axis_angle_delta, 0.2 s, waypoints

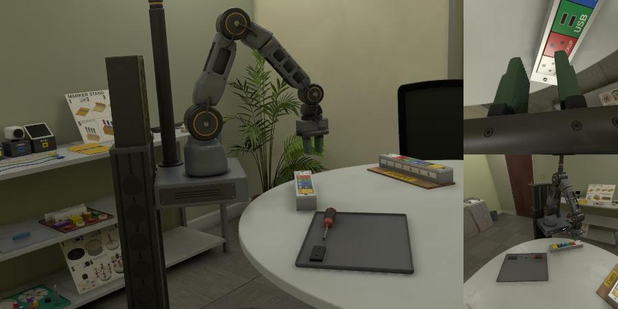R 424 42 149, 2 1 -100, -97 -25 -2, 30. Base. Camera 12 -1572 483, 8 98 -20, 99 -10 -7

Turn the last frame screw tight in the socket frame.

position: 0.2 -2.0 0.2; rotation: -0.99 0.13 -0.05 0.3
base: 0.0 0.0 0.0
